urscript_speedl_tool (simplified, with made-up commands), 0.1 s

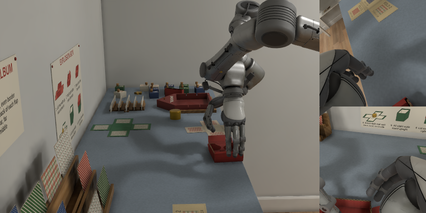R 195 505 1571, -6 86 -50, -99 2 15, 45, tips 13 15 134, 25 76 135, 6 76 135, -11 76 131. L 207 520 1450, -3 99 14, -3 -14 99, 104, tips 8 12 132, 25 -112 135, 6 -115 134, -12 -115 130. Base. Camera 591, -1 26 97, 100 3 0

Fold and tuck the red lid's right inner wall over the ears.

right: speedl(in_tool([0.000, 0.000, 0.000, 0.00, 0.00, 0.00]), a=5)
right: rq_move(188)
right: set_thumb([0.005, 0.031, 0.000])
right: set_index([0.000, 0.000, 0.000])
right: set_middle([0.000, 0.000, 0.000])
right: set_ring([0.000, 0.000, 0.000])
left: speedl(in_tool([0.000, 0.000, 0.000, 0.00, 0.00, 0.00]), a=5)
left: rq_move(0)
left: set_thumb([0.000, 0.000, 0.000])
left: set_index([0.000, 0.000, 0.000])
left: set_middle([0.000, 0.000, 0.000])
left: set_ring([0.000, 0.000, 0.000])
set_base([0.000, 0.000, 0.00])
